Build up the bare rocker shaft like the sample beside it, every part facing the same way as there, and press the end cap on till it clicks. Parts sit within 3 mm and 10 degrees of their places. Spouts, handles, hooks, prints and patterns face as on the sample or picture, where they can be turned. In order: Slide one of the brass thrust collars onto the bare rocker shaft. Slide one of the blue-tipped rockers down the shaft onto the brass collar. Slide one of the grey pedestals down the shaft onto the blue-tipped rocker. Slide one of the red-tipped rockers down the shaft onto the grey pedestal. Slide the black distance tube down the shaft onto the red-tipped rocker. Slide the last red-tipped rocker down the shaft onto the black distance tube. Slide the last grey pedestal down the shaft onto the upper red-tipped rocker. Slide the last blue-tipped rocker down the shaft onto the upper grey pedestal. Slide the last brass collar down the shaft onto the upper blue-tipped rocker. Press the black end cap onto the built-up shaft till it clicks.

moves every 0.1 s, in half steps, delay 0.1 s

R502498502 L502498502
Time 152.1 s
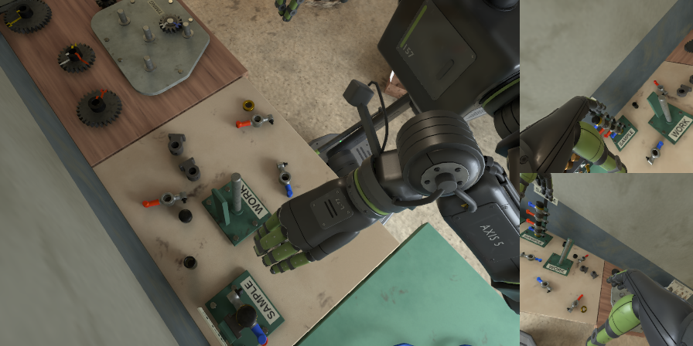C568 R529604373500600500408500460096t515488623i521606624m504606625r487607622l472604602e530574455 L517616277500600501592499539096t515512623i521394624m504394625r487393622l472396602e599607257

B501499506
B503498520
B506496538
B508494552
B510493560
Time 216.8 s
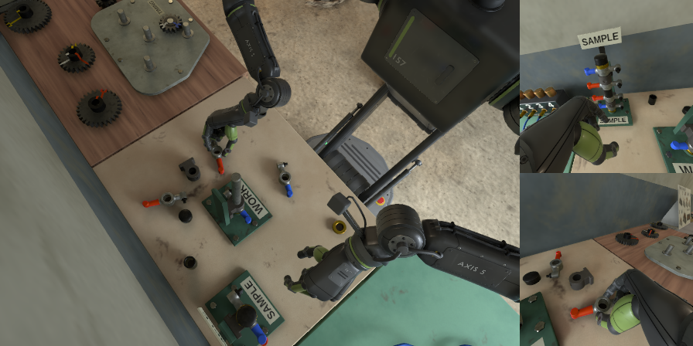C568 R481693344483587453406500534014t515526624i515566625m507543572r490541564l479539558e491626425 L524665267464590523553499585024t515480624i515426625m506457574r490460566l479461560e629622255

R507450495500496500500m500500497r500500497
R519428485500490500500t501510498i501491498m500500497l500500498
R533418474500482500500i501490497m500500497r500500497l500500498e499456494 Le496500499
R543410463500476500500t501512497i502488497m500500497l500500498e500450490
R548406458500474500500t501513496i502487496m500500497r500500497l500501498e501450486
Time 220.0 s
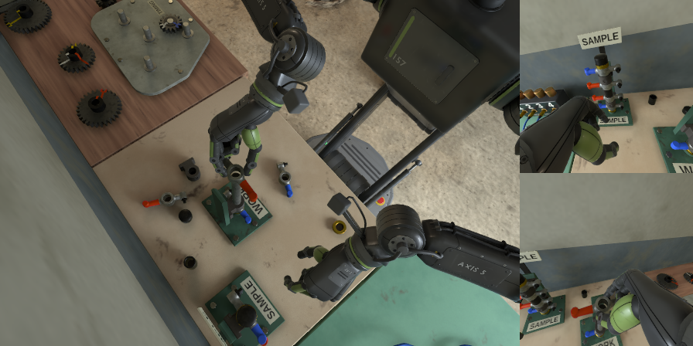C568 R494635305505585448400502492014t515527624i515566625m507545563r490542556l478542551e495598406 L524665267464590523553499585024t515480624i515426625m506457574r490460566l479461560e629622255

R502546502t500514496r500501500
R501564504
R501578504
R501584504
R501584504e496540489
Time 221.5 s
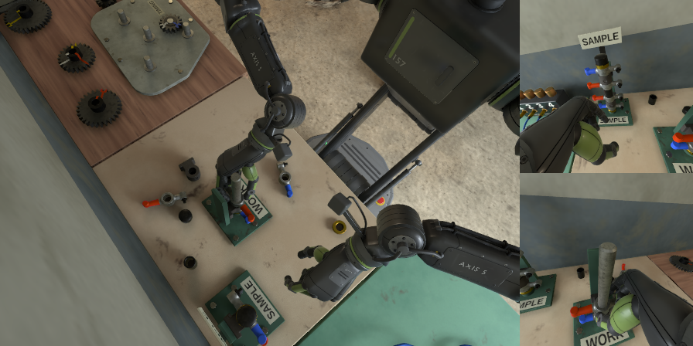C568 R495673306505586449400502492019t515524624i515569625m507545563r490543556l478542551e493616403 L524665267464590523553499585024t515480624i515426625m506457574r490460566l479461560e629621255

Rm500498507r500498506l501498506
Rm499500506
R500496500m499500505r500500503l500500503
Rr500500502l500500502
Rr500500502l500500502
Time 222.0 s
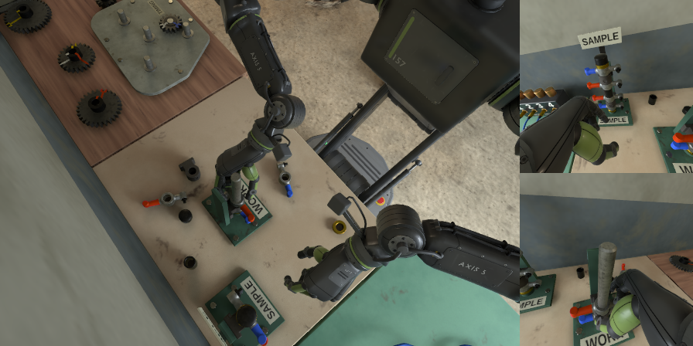C568 R494673305505586449400502492025t515519624i515574625m506544572r490540563l479540557e493616403 L524665267464590523553499585024t515480624i515426625m506457574r490460566l479461560e629621255

Rr500500502l501499502
Rr500500502
hold
R501484504 L488496508500500502500
R501460508 L465496516
R493448529500502500500 L436496525500500502500
R478456561500506500500 L413496531502500502500
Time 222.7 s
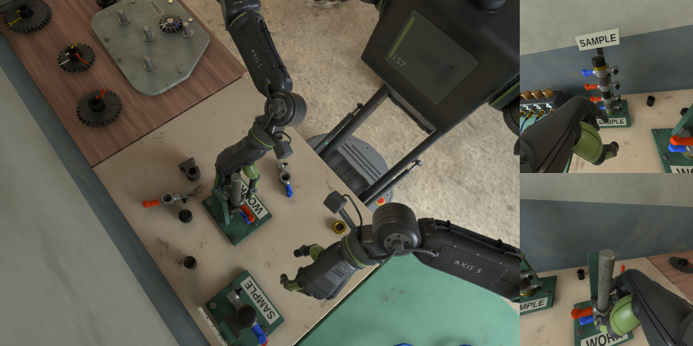C568 R495669306505586449400501492025t515519624i515574625m506543574r490540566l479539559e493615404 L521665268463590523553500585024t515480624i515426625m506457574r490460566l479461560e626622255

R456476573500512500500t500498501i499501500e494484566 L402494537501500504500
R428494560500522500500 L399494538
R411504540500528500500t500499500 L400498532501500504500e409500540
R404510533502530500500i500501500 L400506524501500504500e412502547
R403510531502530502500 L403520508501498506500e417516552
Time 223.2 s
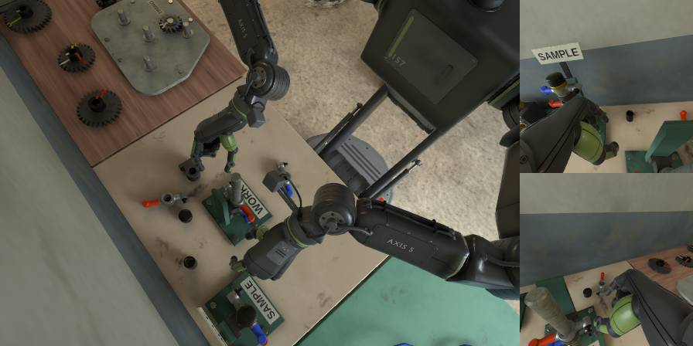C568 R479664320498586449400502507027t515518625i515575625m506543574r490540566l479539559e491612417 L495665277461589525553500585024t515480624i515426625m506457574r490460566l479461560e602622263

R405510531502530502500 L409538495501498506500e425530555
R405504531502530502500 L422548481501500506500e437534553
R407510532502532500500 L440562471501500504500e446538551
R409506530500530500500 L461558470e459534543
R414506527502528502500 L482550478e476528530
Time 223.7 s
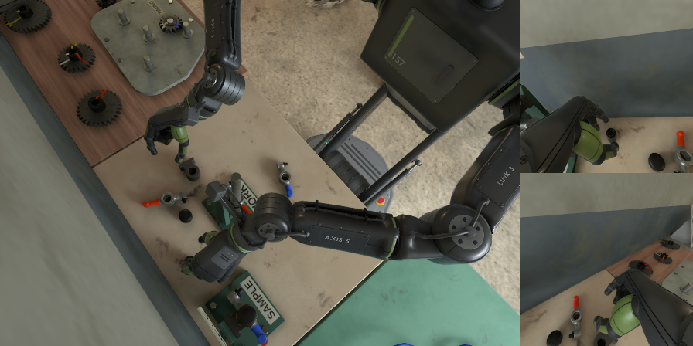C568 R452667329483586453406501535027t515518624i515576626m506543574r490540566l479539559e491614418 L472676276458587526553500585024t515480624i515426625m506457574r490460566l479461560e583629277

R429504523502524502500 L496532489
R448502517502518502500 L503514496
R470498511500512502500 L504502499500500502500
hold
R502498502
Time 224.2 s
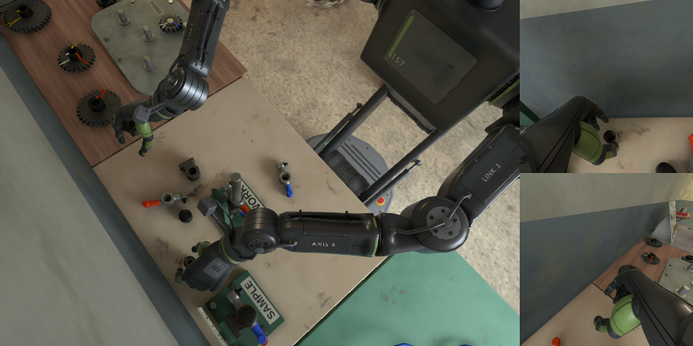C568 R434669334474587457415500552027t515518624i515576626m506543574r490540566l479539559e491616415 L469684273458587526553500585024t515480624i515426625m506457574r490460566l479461560e580633281

hold
hold
hold
R504496499
R505496497 L506496499
R505496497
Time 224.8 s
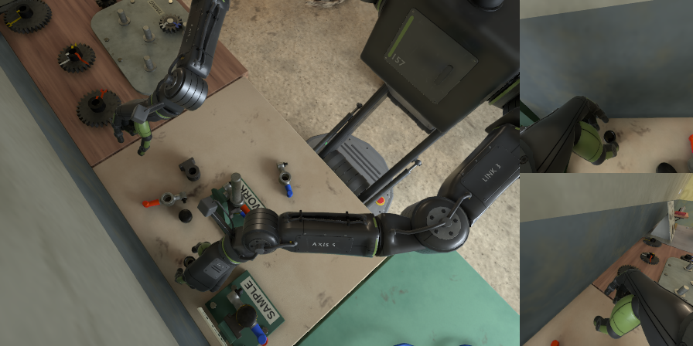C568 R434669335473586457415500553027t515518624i515576626m506543574r490540566l479539559e491616415 L469684273457587526553500585024t515480624i515426625m506457574r490460566l479461560e580633281

hold
hold
L502512500
L502526500
L502530500
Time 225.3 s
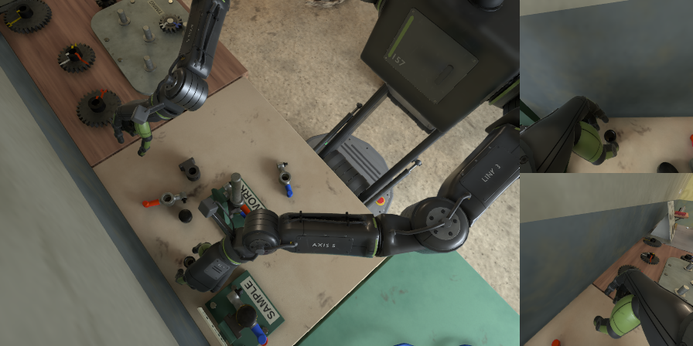C568 R434669334473586457415500553027t515518624i515576626m506543574r490540566l479539559e491616414 L469686273457587526553500585024t515480624i515426625m506457574r490460566l479461560e580634281

L502526500
R504496499 L504524501
L504520501t500495500i500504500
L504514501
hold
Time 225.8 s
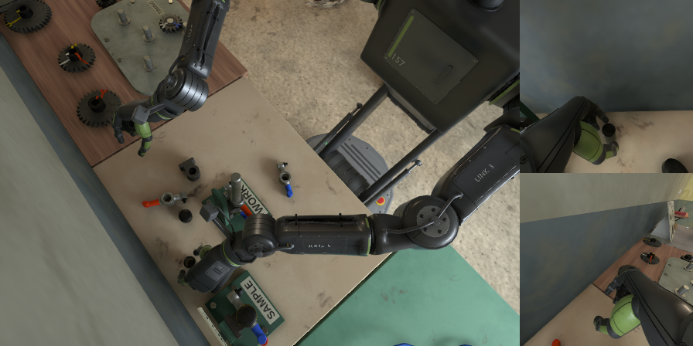C568 R434669334473586457415500553027t515518624i515576626m506543574r490540566l479539559e491616414 L469693273457587526553500585021t515478624i515428625m506457574r490460566l479461560e579638283

L504498499t500496500i500504500
hold
Lt499497500i499504500
Lt499497500i499504500
Lt500497500i500504500
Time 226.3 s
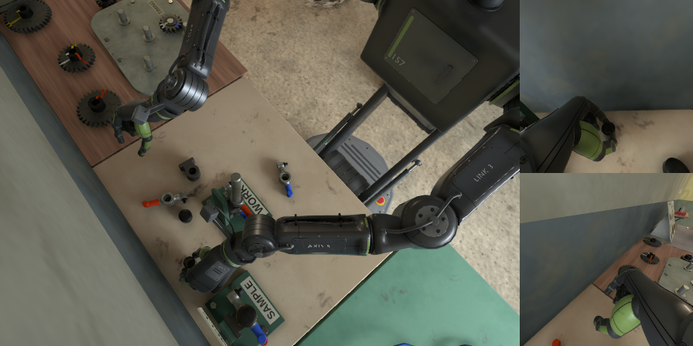C568 R434669334473586457415500553027t515518624i515576626m506543574r490540566l479539559e491616414 L469693273457587526553500585013t515473624i515433625m506457574r490460566l479461560e579638283

Lt500501500i500501500
Lt501495499i501505499m500500499r500500499l500500499
Lt501490497i502510497m500500497r500500497l501500497
L504494501t501486496i502513496
L504476503500498500500m500500497r500500497
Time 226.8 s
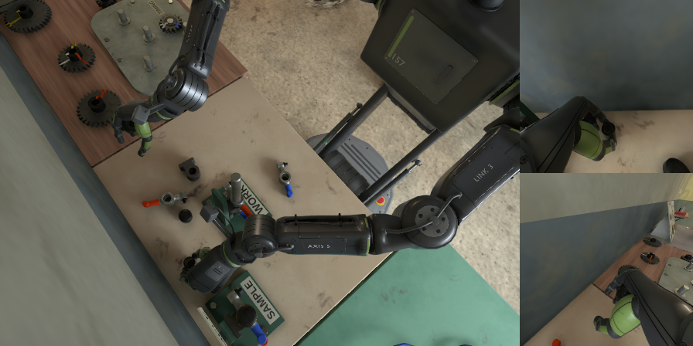C568 R434669334473586457415500553027t515518624i515576626m506543574r490540566l479539559e491616414 L469693272457587526553500585011t515472624i516435625m507457572r490460564l479461558e579638283

L506454503t501487496i501513496m500500497r500500497l501500497
L511434508500494500500t502487497m500500497
L514420511500488500500m500500497r500500497e507454483
L515406517502484500500m500500497r500500497l500500498
L519402520502480500500
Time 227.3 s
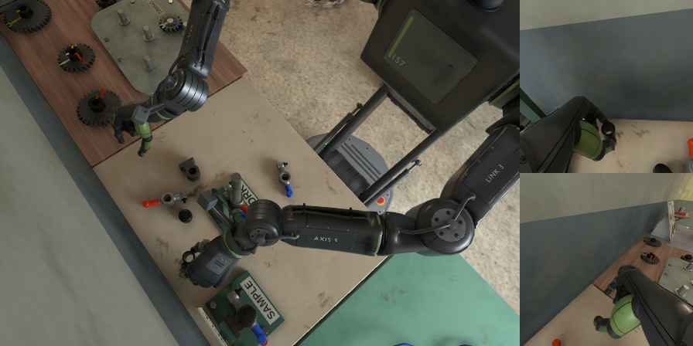C568 R434669334473586457415500553027t515518624i515576626m506543574r490540566l479539559e491616414 L470681274456587524548501588010t515471624i515435625m507456568r490460561l480461555e581632280

L522400526500480500500m500500497r500499497l500499498
L525402529500480500500
L532406538500478500500e497444504
L536412545500478500500m500499498r499499499l500499499
L543418553500478500500
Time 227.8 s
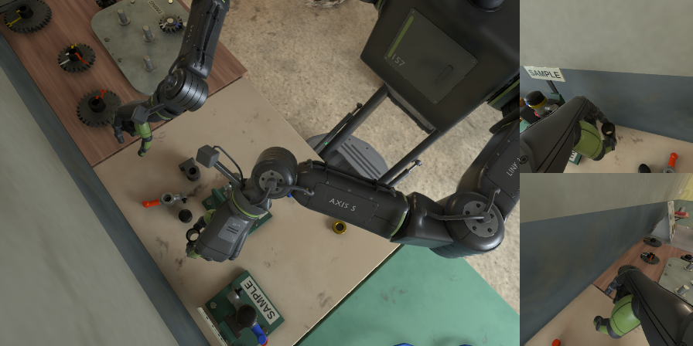C568 R434669334473586457415500553027t515518624i515576626m506543574r490540566l479539559e491616414 L476653282451586514528501596010t515471624i515435625m507456565r491459557l479460552e582618278

L546426557502480500500
L549430564502480498500m500499499r500499499l500499499
L551436564500480498500
L551444564500482500500e488462522
L548458560500484500500r500498499e490468521
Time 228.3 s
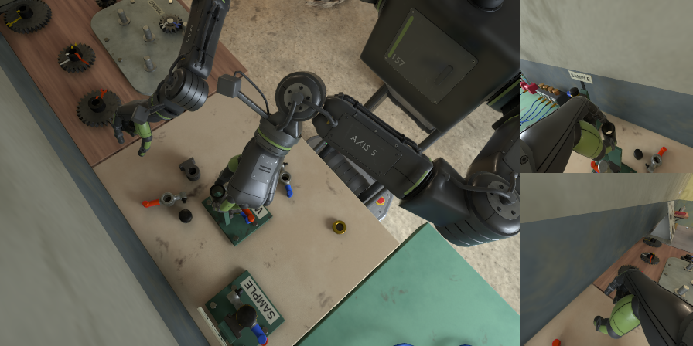C568 R434669334473586457415500553027t515518624i515576626m506543574r490540566l479539559e491616414 L488634297450586504510501600011t515471624i515435625m507455563r490458556l478458551e581606281

L536486547500490498500e491482517
L524510533500496498500e492502509
L514514515
hold
hold
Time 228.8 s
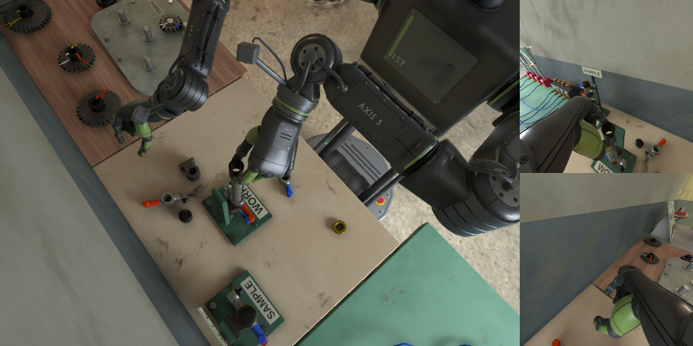C568 R434669334473586457415500553027t515518624i515576626m506543574r490540566l479539559e491616414 L495632306450586501503501600011t515471624i515435625m507455562r490457556l478458551e579603283

hold
L502502500500500498500
L502510498501500496500
L502514498
L502516498
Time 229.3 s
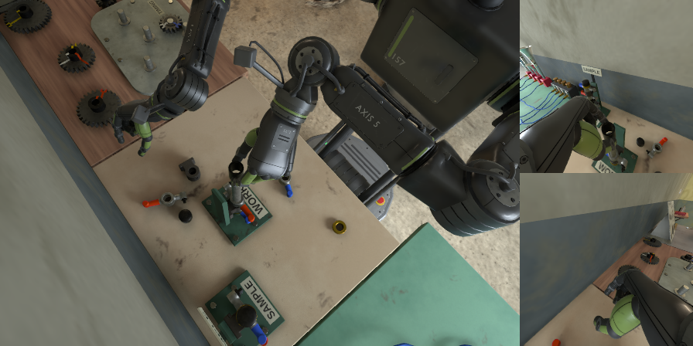C568 R434669334473586457415500553027t515518624i515576626m506543574r490540566l479539559e491616414 L495634306452587501503500600011t515471624i515435625m507455562r490457556l478458551e579603284

L502524498
L504534499
L504552501
L502568500e497536495
L502576498e494536499
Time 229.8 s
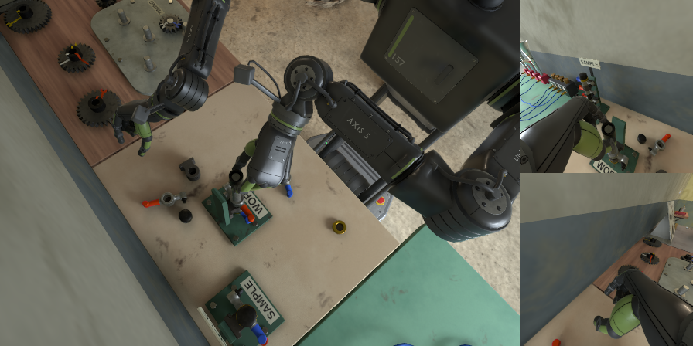C568 R434669334473586457415500553027t515518624i515576626m506543574r490540566l479539559e491616414 L495643306451587501503500600011t515471624i515435625m507455562r490457556l478458551e578608283

L502574498
L504570499
L504564501
L502548500
L502532500t501490497i502510497
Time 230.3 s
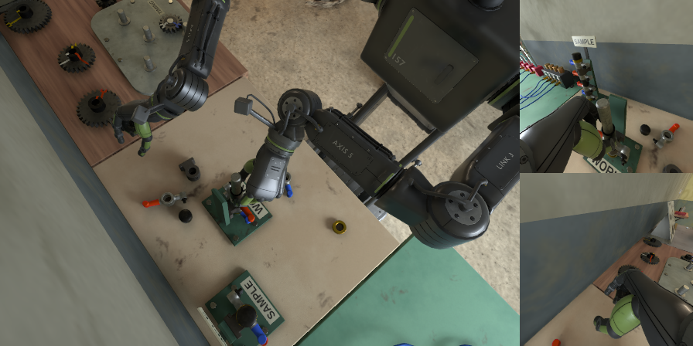C568 R434669334473586457415500553027t515518624i515576626m506543574r490540566l479539559e491616414 L495664306451587501503500600011t515471624i515435625m507455562r490457556l478458551e578619282

L502516498t500497499i500503499
L502504498t500501500i500499500
Lt500503500i500497500
Lt500505500i500495500
hold
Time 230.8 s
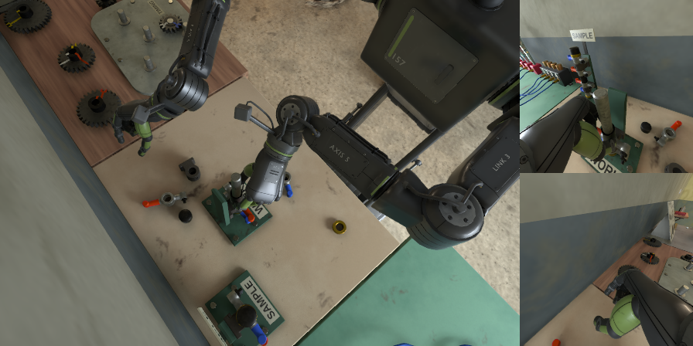C568 R434669334473586457415500553027t515518624i515576626m506543574r490540566l479539559e491616414 L495667306451587501503500600015t515474624i515433625m507455562r490457556l478458551e578622282

L504498501m500501503r500501502l500501501
R507498497 L508496501t500502500m500501506r500504504l500502505
R520506479 L522482500i500499500r500501505l500501504e506486491
R536516458 L539468497t500507500i500493500m500500506r500501503l501502504e518474481
R555524435 L559468489500510500500t500507500m499500506r500499505l501501504e543480457
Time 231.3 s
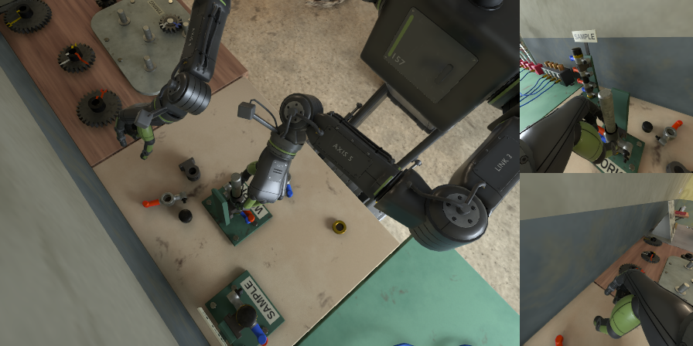C568 R436670331474586457415500553027t515518624i515576626m506543574r490540566l479539559e491616413 L497665306451587501503500600020t515478624i515429625m507456568r490459560l478460555e579621281

R565532423 L571482479500522500500i500494500m499501505l501501504e561492444
R566532421 L566492472500530500500
R557536431e519520428 L554504469500534498500r500500502
R539538454 L548504470500536498500m500500501l500500501
R518536479 L548506472500536500500r500501501
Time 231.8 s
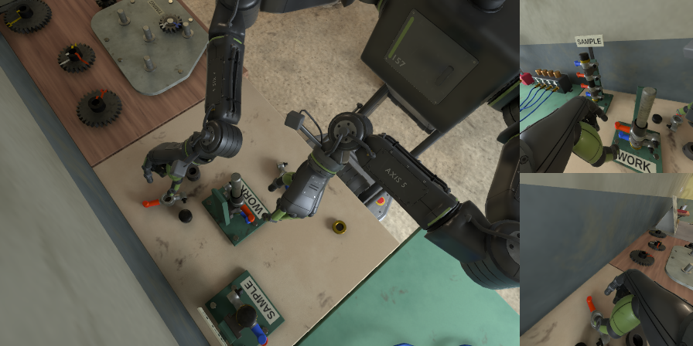C568 R451680312473587458415500553027t515518624i515576626m506543574r490540566l479539559e495621395 L513663299453587512526500596030t515484624i515422625m506457574r490459565l479461559e595618267

R507522495 L547504474500534500500r500501501e589502462
L546506474500534498500e592502464
L544504474500534500500e590500474
Re501498494 L541504475502530500500e583500481
L534506482502524500500
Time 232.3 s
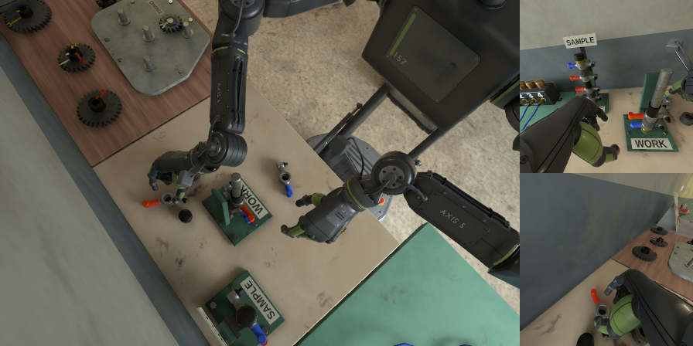C568 R453684310473586457415500553027t515518624i515576626m506543574r490540566l479539559e496623391 L525664292459588526556501583030t515485624i515422625m506457574r490460566l479461560e620618256

L523498488500516500500
L511496496500508500500
L502498500
L500498502500500500500
hold
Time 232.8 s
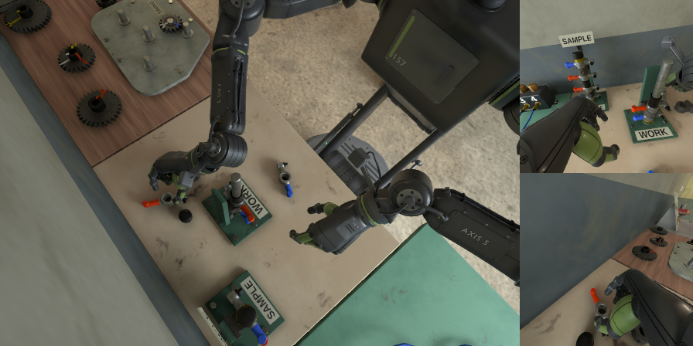C568 R453684310473587457415500553027t515518624i515576626m506543574r490540566l479539559e496623391 L529665290462587531564500577030t515485624i515422625m506457574r490460566l479461560e630619255

hold
hold
R499498504 L500500502
R499498506
L499500504
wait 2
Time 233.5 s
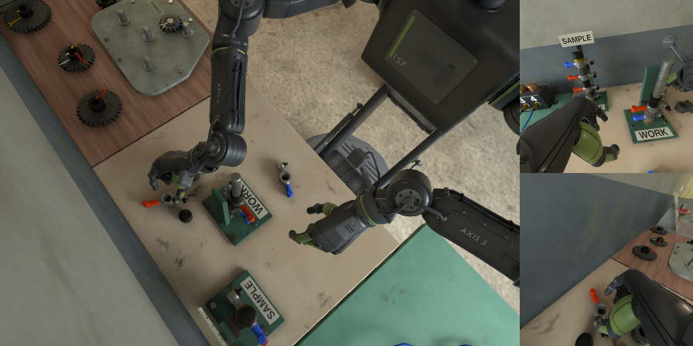C568 R452684311473587457415500553027t515518624i515576626m506543574r490540566l479539559e496623392 L529665290462587531564500577030t515485624i515422625m506457574r490460566l479461560e630619255

hold
R500516500500498498500
R500534500
R502540500500498500500
R502534502t500505500i500495500
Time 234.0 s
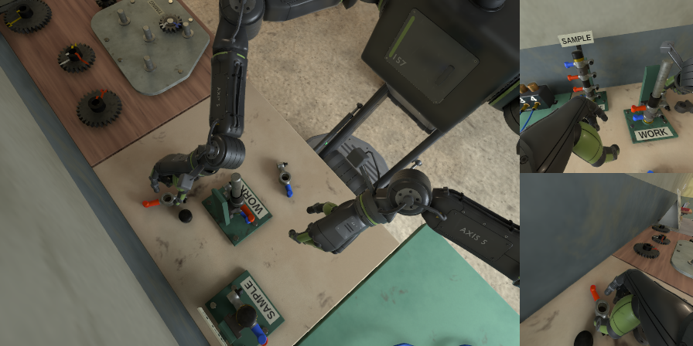C568 R452689311475587458415501552027t515518624i515576626m506543574r490540566l479539559e496625391 L529665290462587531564500577030t515485624i515422625m506457574r490460566l479461560e630619255

R502520502
R502506502i500495500
Rt500504500i500494500
Ri500494500
Rt500503500i500494500
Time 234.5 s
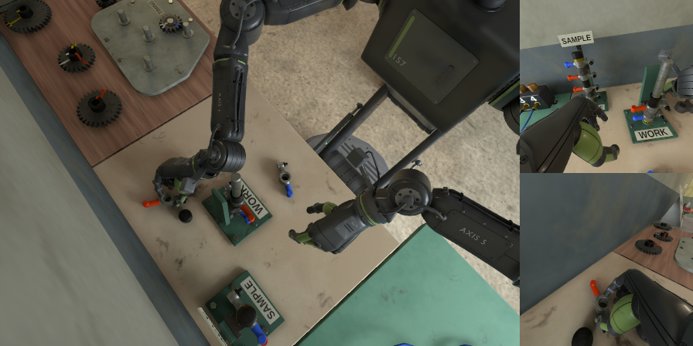C568 R453693311474587457414500552018t515523624i515570626m506543574r490540566l479539559e497628391 L529665290462587531564500577030t515485624i515422625m506457574r490460566l479461560e630619255

Rt500504500i500499499
Rt500501500i500497499
Rt501506499i501492498m500500499r500500499l500500499
Rt501510498i502486497m500500497r500500497l500500498
Rt501514496i502484496l501500497
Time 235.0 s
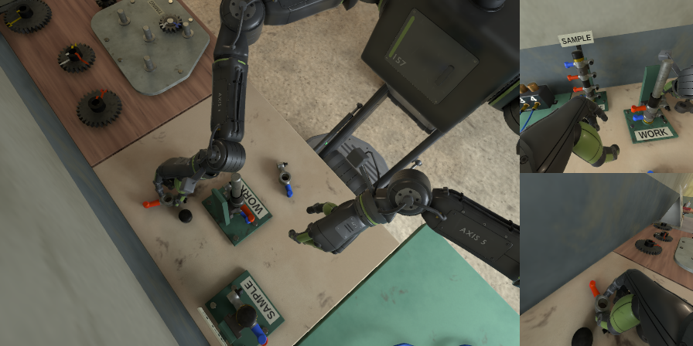C568 R452693311475587457414500552015t515525624i515567625m506543574r490540565l479539559e497628391 L529665290462587531564500577030t515485624i515422625m506457574r490460566l479461560e630619255

R500494500t501507498i501492498m500500497r500500497
R502474500t501505499i500495499m500500497r500500497l501501497
R502450502500498500500m500500497
R506446511500490500500t501507499i500494499m500500497r500500497l500500498
R512456521500480500500m500500497r500501498l500501498
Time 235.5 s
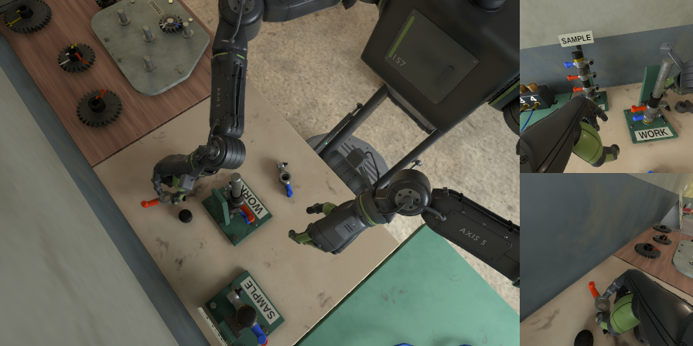C568 R453687310475587457413500550015t515525624i515566625m506543569r490540561l479540555e496626391 L529665290462587531564500577030t515485624i515422625m506457574r490460566l479461560e630619255

R518472526500470500500t501508498i501492498m500500497r500501498
R519486530498464500500t501509498i502490497m500500497r500501498l500501498
R518494532498462500500t501511498i502489497e485488568
R521494530500462500500t501512497i502488497m500501498r499501498l500501498e488486565
R523494529500462500500t502514496i502487496e495490562
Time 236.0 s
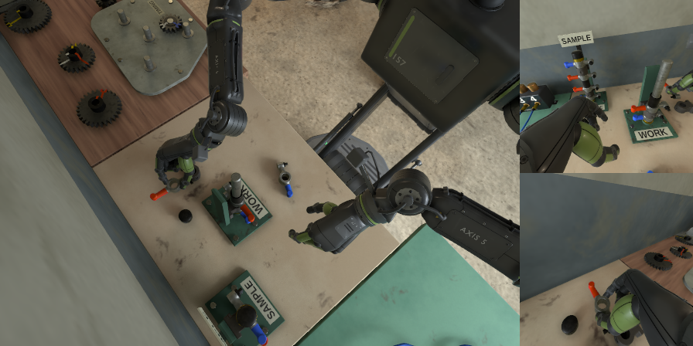C568 R458682317489587451403500522015t515525624i515566625m506543564r490541558l479541552e492621408 L529665290462587531564500577030t515485624i515422625m506457574r490460566l479461560e630619255

R523494531500462500500e496494564 L502498500
R521492530500462500500t502513497m500501499r500501499e499494561
R521494530500462498500e502490557
R521494528498462498500
R521492528498464500500
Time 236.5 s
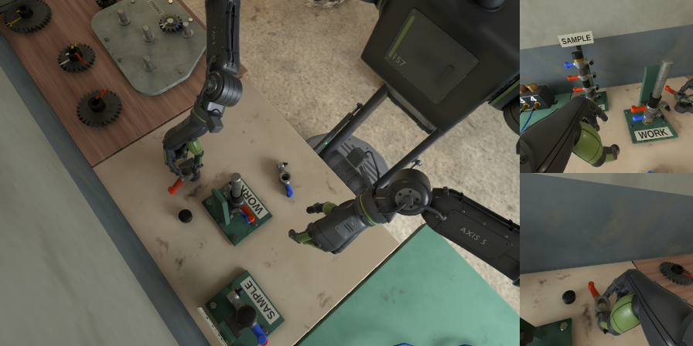C568 R464682325507587451401500487015t515526624i516566625m506545563r490542556l478542551e491619424 L529665290462587531564500577030t515485624i515422625m506457574r490460566l479461560e630619255

R521496528500464500500
R522496526500462500500
R522498526500462500500
R523500529500462498500e507480528
R523500529500462498500e507474520
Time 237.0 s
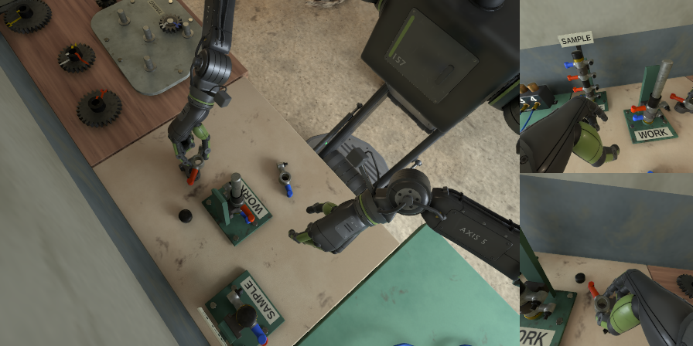C568 R470682332523587456411500454015t515526624i516566625m506545563r490543556l478542551e493617437 L529665290462587531564500577030t515485624i515422625m506457574r490460566l479461560e630619255

R522500526500462500500e506486521
R524502527500460500500e505508519
R524504527500460500500e504524521
R524504527500462500500e505528519
R524504525500464500500
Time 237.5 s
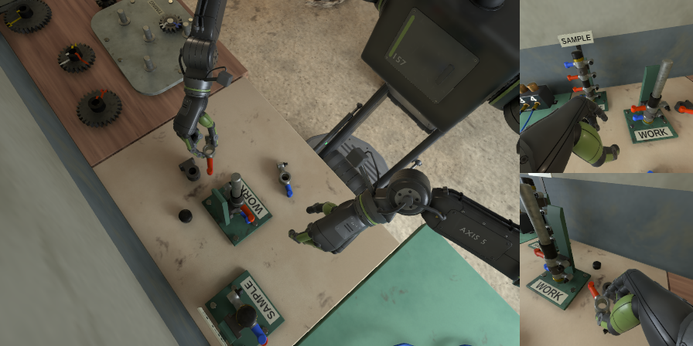C568 R476683340537587467432501426015t515526624i516566625m506545563r490543556l478542551e494616443 L529665290462587531564500577030t515485624i515422625m506457574r490460566l479461560e630619255

R521520518498470500500
R514538511498480500500
R507544507500490500500
R504536503t502510498i501491498
R504520501t500503499i500497499
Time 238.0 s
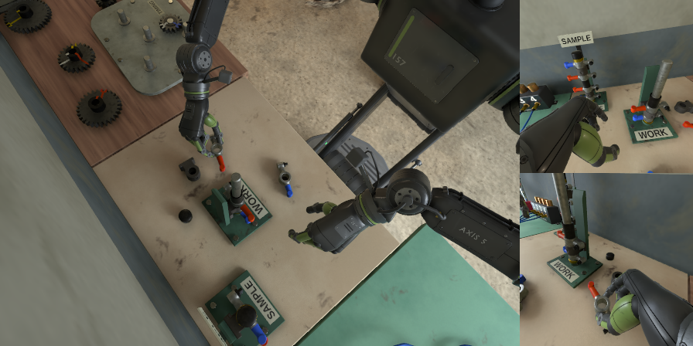C568 R479691344543586474448500415015t515526624i516566625m506545563r490543556l478542551e495624445 L529665290462587531564500577030t515485624i515422625m506457574r490460566l479461560e630619255

R504506501t500499500i500501500
R502498500t500497500i500503500
Rt500495500i500505500
Rt500495500i500506500m500499505r500500503l500500503
Rt501497500m500498507r500499504l500499503
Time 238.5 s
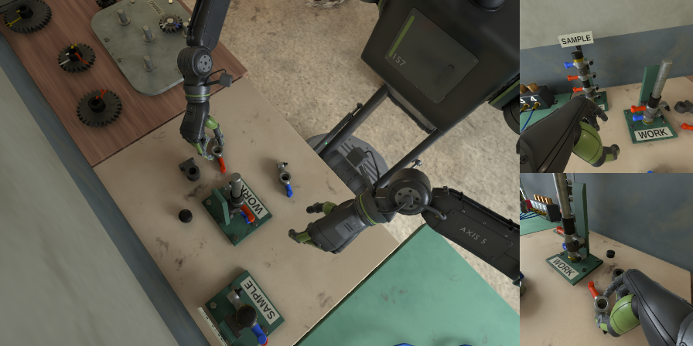C568 R479693344543586474448500415021t515522624i515570625m506545563r490543556l478542551e495626445 L529665290462587531564500577030t515485624i515422625m506457574r490460566l479461560e630619255

Rm500498507r500498507l501498506
Rm500500506r500499504l500499504
R502498498m500500505r500501504
Rr500500502l500500502
Rm500500502r500500502
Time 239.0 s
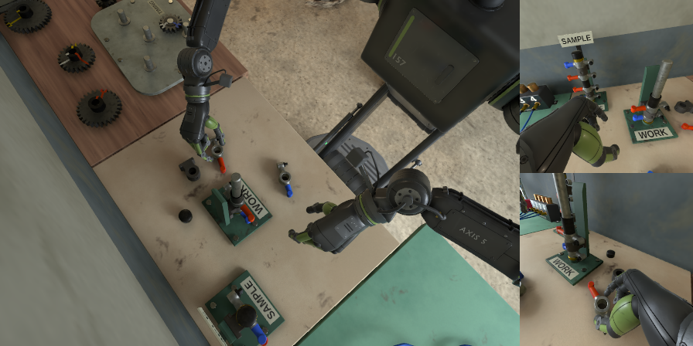C568 R479693344543586474448500415024t515519624i515574625m506543573r490541563l478540557e495626444 L529665290462587531564500577030t515485624i515422625m506457574r490460566l479461560e630619255

hold
Rr500499501l500500501
Rr500499501
R504484501t500498500i500502500l500499501
R506460501500502500500r500500501
R506454503500512500500
R506472503502524502500l501500500
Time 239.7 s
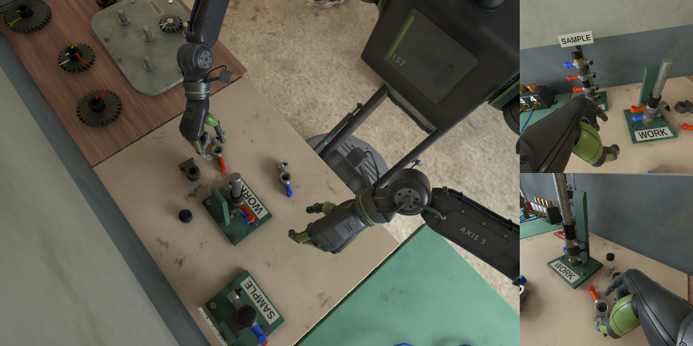C568 R479690344543586474447500415026t515518624i516575625m506543574r490540566l478539559e495624445 L529665290462587531564500577030t515485624i515422625m506457574r490460566l479461560e630619255

R506488503502532500500
R506494503500534500500
R504496503500536500500
R504496501500536500500
R504496501500538500500
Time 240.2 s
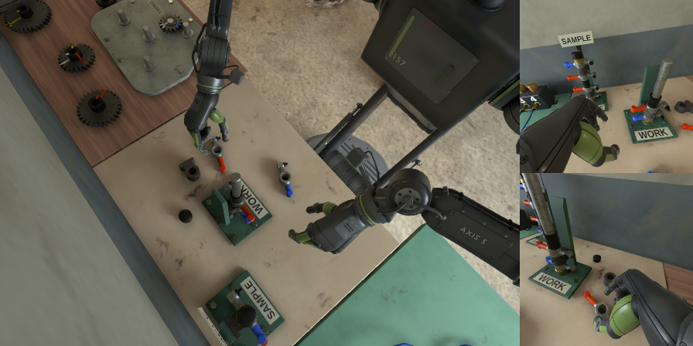C568 R480686344534587464426501432027t515518624i516576625m506543574r490540566l479539559e496616448 L529665290462587531564500577030t515485624i515422625m506457574r490460566l479461560e630619255

R504496503500538500500
R502496500498538502500
R502496500498536502500
R504494501500536500500
R504494501500536500500
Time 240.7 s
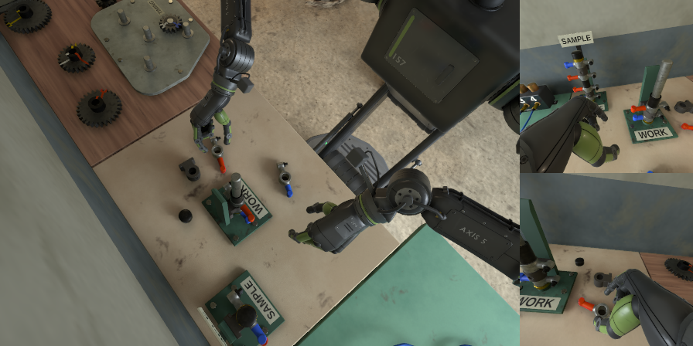C568 R480685344518587453407500464027t515518624i516576625m506543574r490540566l479539559e497622450 L529665290462587531564500577030t515485624i515422625m506457574r490460566l479461560e629619255

R504496501500536500500
R506496501500536500500
R506496501500536502500
R506496501500536502500e489506459
R504496499500536500500
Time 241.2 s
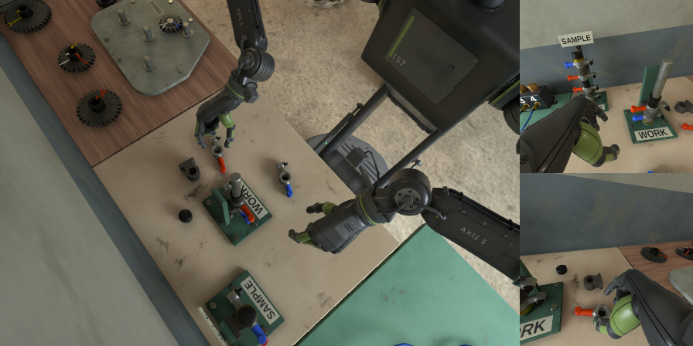C568 R480685344501586450400500497027t515518624i516576625m506543574r490540566l479539559e495625444 L529665290462587531564500577030t515485624i515422625m506457574r490460566l479461560e629619255

R504496499502536500500
R504498501502536500500
R504496501500534500500
R504496501500528500500e494500458
R504496501500522500500
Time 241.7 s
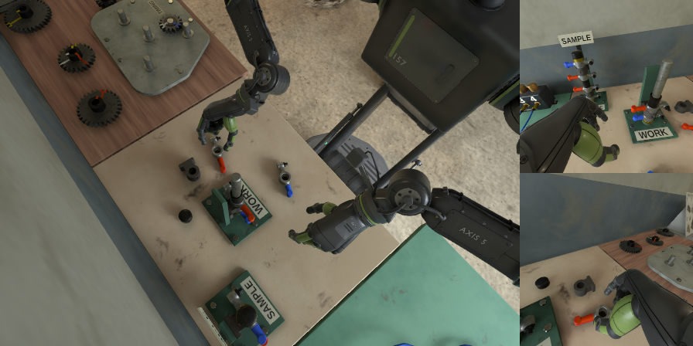C568 R480684344486587452404500529027t515518624i516576625m506543574r490540566l479539559e492627432 L529665290462587531564500577030t515485624i515422625m506457574r490460566l479461560e629619255

R502496500500514500500
hold
hold
hold
hold
R506510503500494500500
